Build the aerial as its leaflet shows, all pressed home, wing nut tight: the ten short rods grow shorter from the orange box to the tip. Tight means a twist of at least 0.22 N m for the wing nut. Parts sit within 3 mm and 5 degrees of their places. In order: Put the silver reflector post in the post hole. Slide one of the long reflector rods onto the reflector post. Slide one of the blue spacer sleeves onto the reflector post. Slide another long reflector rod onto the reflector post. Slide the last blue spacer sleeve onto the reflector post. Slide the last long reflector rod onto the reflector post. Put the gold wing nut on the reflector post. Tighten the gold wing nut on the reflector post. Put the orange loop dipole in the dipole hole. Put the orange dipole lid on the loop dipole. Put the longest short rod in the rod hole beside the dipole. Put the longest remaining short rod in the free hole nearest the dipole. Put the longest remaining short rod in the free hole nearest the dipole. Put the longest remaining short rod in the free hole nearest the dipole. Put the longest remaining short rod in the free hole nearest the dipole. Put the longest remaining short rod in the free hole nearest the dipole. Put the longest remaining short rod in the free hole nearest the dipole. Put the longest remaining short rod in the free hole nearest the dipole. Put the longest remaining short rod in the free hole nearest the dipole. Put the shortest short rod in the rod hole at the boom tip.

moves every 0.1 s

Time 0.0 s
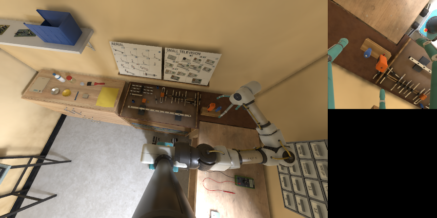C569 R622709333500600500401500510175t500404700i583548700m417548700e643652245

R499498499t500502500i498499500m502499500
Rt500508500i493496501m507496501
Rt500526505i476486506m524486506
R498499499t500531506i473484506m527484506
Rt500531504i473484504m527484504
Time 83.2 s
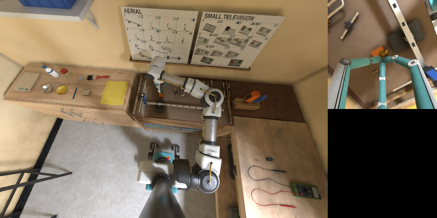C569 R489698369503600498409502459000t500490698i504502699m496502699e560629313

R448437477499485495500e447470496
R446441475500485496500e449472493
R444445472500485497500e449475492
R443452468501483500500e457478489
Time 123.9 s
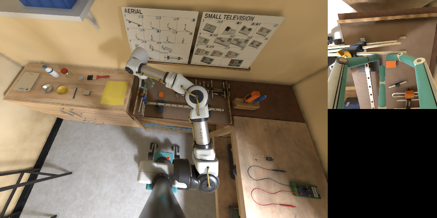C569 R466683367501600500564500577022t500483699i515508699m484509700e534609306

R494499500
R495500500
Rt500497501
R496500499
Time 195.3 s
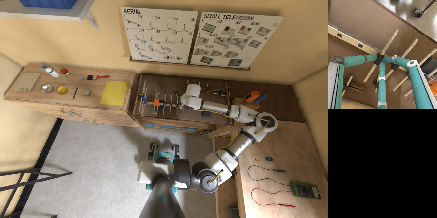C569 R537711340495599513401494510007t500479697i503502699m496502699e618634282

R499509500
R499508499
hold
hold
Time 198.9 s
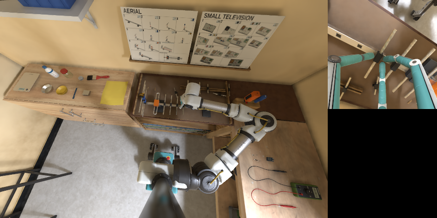C569 R536709340496599511401494510018t500471698i508504700m493504699e616633283

R503484529500500499500t500498501e488492510
R512492549499499498500t500497502
R518495562500498496500
R522500568501497496500t500498501
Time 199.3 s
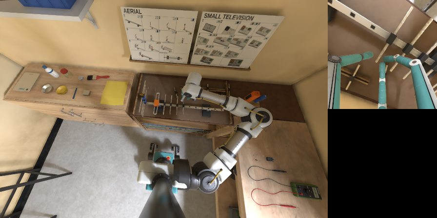C569 R540706356498600509400497509020t500468699i508504700m492504699e612631287

R524505569503498496500e477507523
R525512568504499497500e477511523
R523517564504501497500e477512521
R518519552e480514518
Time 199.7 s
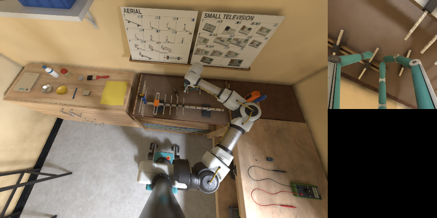C569 R549710379501599512400500508021t500467700i508504700m492504699e604634295

R512518539503502499500
R506512521
hold
hold
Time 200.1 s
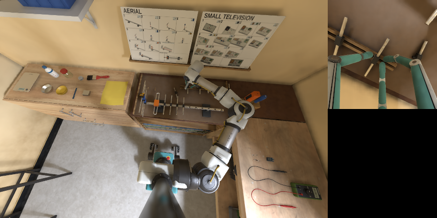C569 R552715387501599513400500510021t500467700i508504700m492504699e599637298

R499498499
hold
R499500501
R500508506
R500516513500501500500
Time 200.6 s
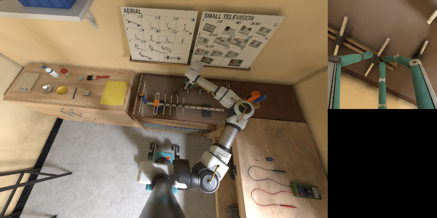C569 R552715388501599514400500510021t500467700i508504700m492504699e599637299

R500521517
R500520516
R500513510
hold
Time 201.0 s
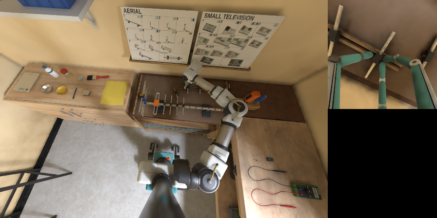C569 R552722393501599513401500510021t500467700i508504700m492504699e595642302

hold
hold
hold
Rt500505500i495497500m504498501
hold
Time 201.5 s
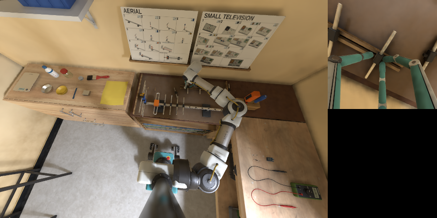C569 R552723393502599514401500510016t500470700i506503700m494503700e595642302

Rt500505500m504498500
Rt500505500i497499499m504498499
Rt500505500
Rt500505500
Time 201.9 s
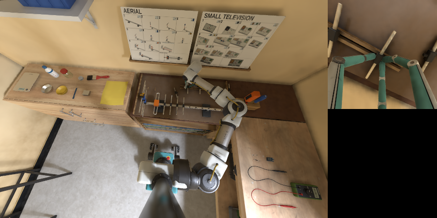C569 R552723393502599514401500510011t500475700i505502700m495502700e595642302

Rt500505499i492496497m508496497
R499497498t500513496i480489491m519489491
R498488494t500522492i470483484m529483484
R498477487t500524491i468482481m532482481
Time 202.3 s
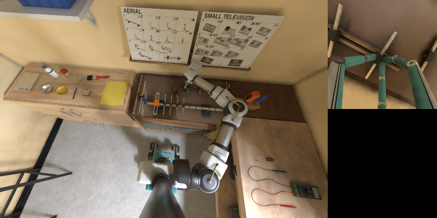C569 R552721392501599514401500511007t500478699i503502700m496502700e595642302

R496469473501499500500t500524491i467482481m533482481e518483486
R494467457501499500500e527480478
R495469442t500523492e536480469
R497473432501499501500
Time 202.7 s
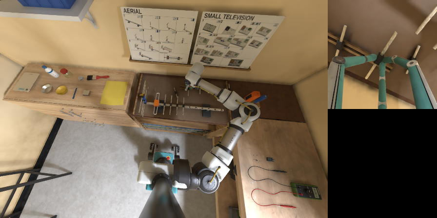C569 R551711378501599516400500510007t500479698i503502700m496502700e604635295

R499479427500499502500
R500486425
R500492425499500503500e537501459
R500498427e534501459
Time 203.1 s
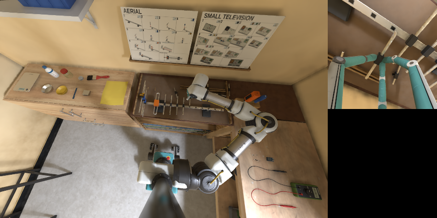C569 R551706354499599517400497509007t500479698i503502700m496502700e618633281

R499501438498501503500
R498504453498501502500
R498503473
hold
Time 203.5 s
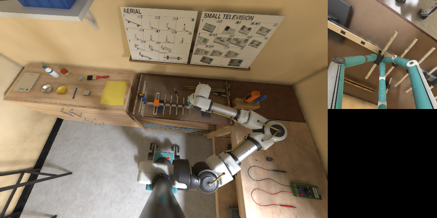C569 R550707339497599516401495510007t500479698i503502700m496502700e625634272

R498500496
hold
hold
R499504499499499501500
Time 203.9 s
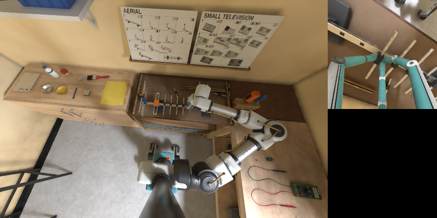C569 R550708339497599515401495510007t500479698i503502700m496502700e625634272

R500510499498499502500
R500515499498499503500
R500514500
R499509499
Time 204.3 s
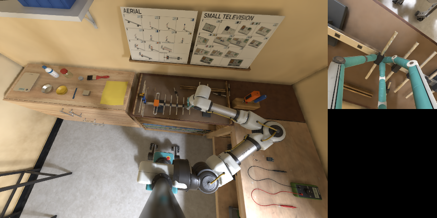C569 R550712339494599513401493509007t500479698i503502700m496502700e626636271

hold
Ri468481481
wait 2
R498507499t500534486i455474469m545474469
R498512499t500543480i446469458m553469458
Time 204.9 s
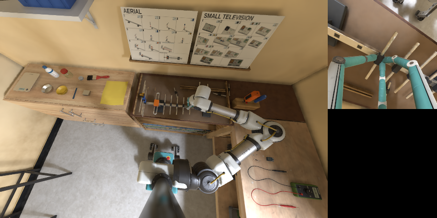C569 R550713339494599514401493509006t500480697i503502700m497502699e626637272

R498516499t500543480i446469457m554469457
R498519499
R498518499
R498514499i446468457
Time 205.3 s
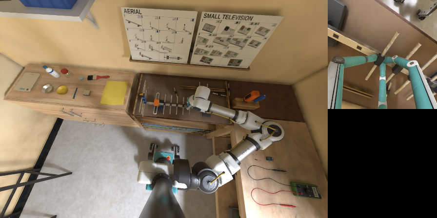C569 R551714341494599515401493509005t500481696i503502699m497502699e626638274

R498505499498500500500e500500500
R498496499e501496498
R498494499e500494498
hold
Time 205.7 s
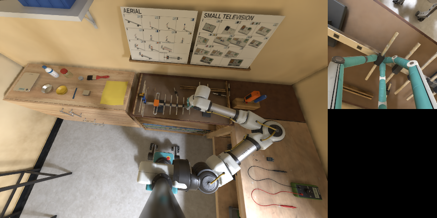C569 R550713339494599513401493509005t500481696i503502699m497502699e625637272

R498495498
hold
hold
Rt500512495i472483483m528483483
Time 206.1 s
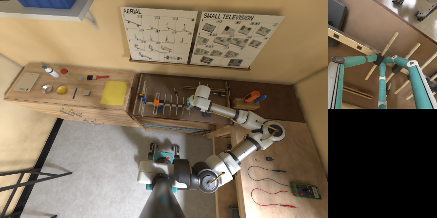C569 R550714339494599513401493509005t500480697i503502699m497502699e625637272

Rt500486500i505502500m496502500
Rt500483500
Rt500482499
Rt500496501
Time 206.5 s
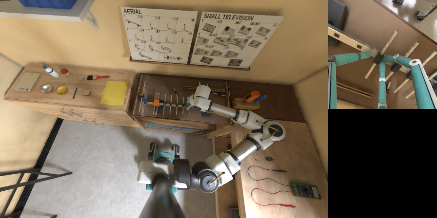C569 R550713339494599513401493509022t500463696i507504699m493504699e626636272

Rt500505502
Rt500508502
Rt500506501
Rt500503501
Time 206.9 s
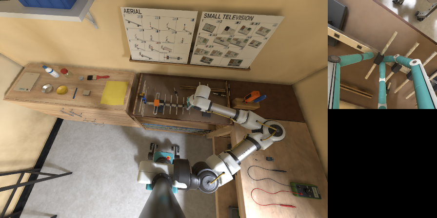C569 R550713339494599513401493509019t500469698i507504699m493504699e626636272

hold
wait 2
R496488498
R493477498
R494462498
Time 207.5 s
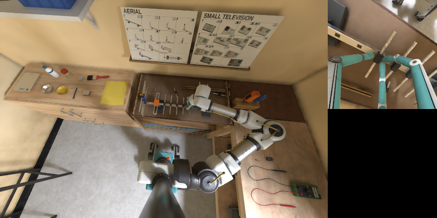C569 R550712339494599513401493509018t500470699i507504699m493504699e625635272

R498456499t500499500
R502455500
R504460501
R502474500
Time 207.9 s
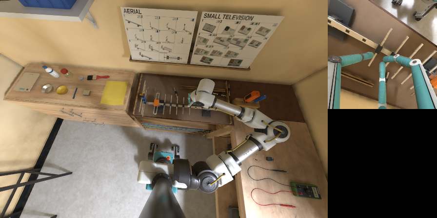C569 R550696339494599513401493509019t500469699i507504699m493504699e624630271

hold
R499495499
hold
hold
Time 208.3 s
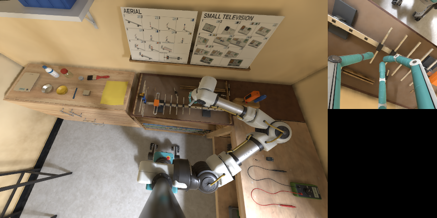C569 R550693339494599513401493509019t500469699i507504699m493504699e624629271

R499499499 B500499500
B503494500
B507484500
B512471500
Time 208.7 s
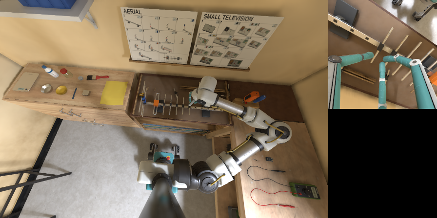C569 R552693339495599513401493509019t500469699i507504699m493504699e627629271

B517459500
B521449500
B524442500
B526439500
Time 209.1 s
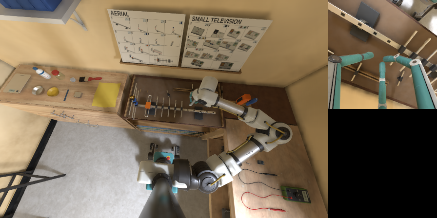C569 R553693339494599513401493509019t500469699i507504699m493504699e628630270

B527438500
B526440500
B524443500
B521450500
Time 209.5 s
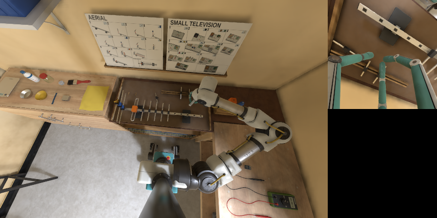C569 R550693339494599513401493509019t500469699i507504699m493504699e624629270

B518458500
B514468500
B509480500
B503492500
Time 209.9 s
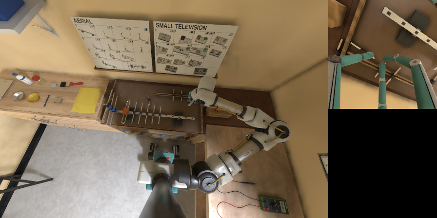C569 R548693339494599513401493509019t500469699i507504699m493504699e621629272

hold
hold
hold
hold
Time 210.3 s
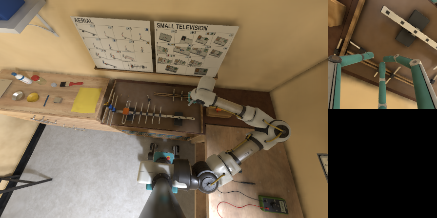C569 R549693339495599513401493509019t500469699i507504699m493504699e624629272

hold
hold
hold
hold
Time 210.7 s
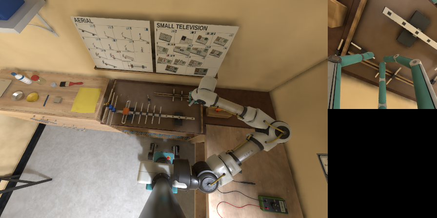C569 R550693339494599513401493509019t500469699i507504699m493504699e624629271

hold
R513499504500500502500
R529499510499500505500
R550501517498501509500
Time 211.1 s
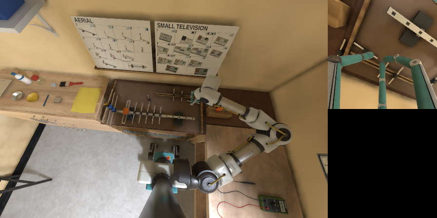C569 R556693341491599512401490509019t500469699i507504699m493504699e626630269

R563502522498502511500
R571505526497502512500e517518474
R573507528497502512500e512515481
R573511530497502511500e506511491
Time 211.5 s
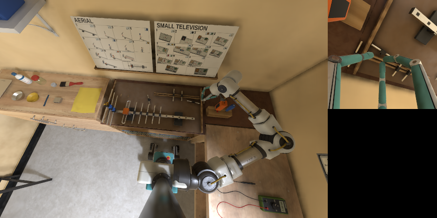C569 R578695350477597509404476512019t500469699i507504699m493504699e632636260

R570516532498502510500
R562523533498502508500
R550530534498502507500
R528538532498501505500
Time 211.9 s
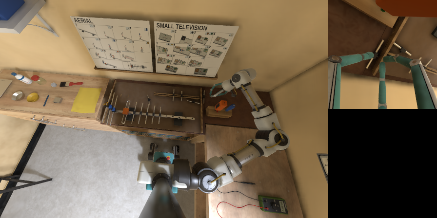C569 R598703361466594506407466515019t500469699i507504699m493504699e631640263

R508543529499501505500
R491541521501501504500e490515520
R485533514
R487520506501500501500
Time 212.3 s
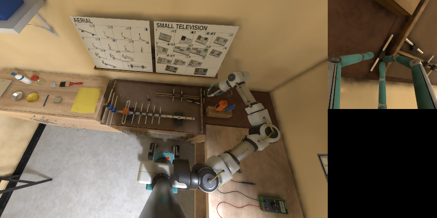C569 R596717368462592506409461516019t500469699i507504699m493504699e627645270

hold
hold
hold
hold
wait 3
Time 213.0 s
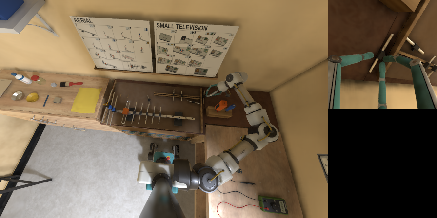C569 R595718368462592506409461515019t500469699i507504699m493504699e627646271

hold
R499498499t500515501i515509500m485509500
hold
Rt500512500i515509500m485509500
Rm493504500
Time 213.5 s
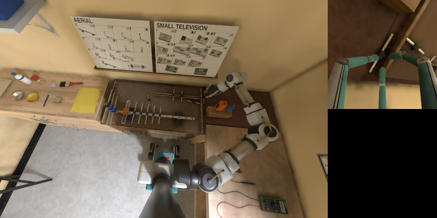C569 R595718368462592506409461515032t500484700i522513699m478513699e627646271

hold
hold
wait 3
R497510499501500500500
R495521500
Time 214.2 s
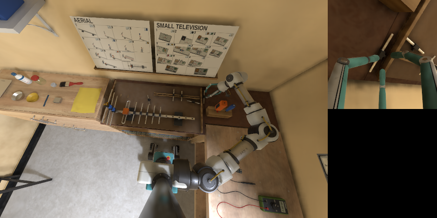C569 R595718369462592506409461515036t500485699i525515700m475515699e627646271

R494529500
R494526501
R496517500
hold
